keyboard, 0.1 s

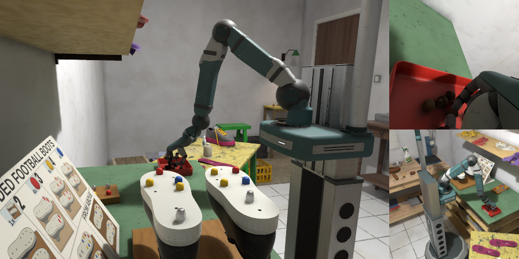R -81 392 1177, 0 100 0, -91 0 42, 3, tips 19 33 106, 18 59 109, 6 44 65. Base. Camera 409, 0 19 98, 100 -1 0

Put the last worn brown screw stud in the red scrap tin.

> z3 thumb 0 -2 0 index 0 2 0
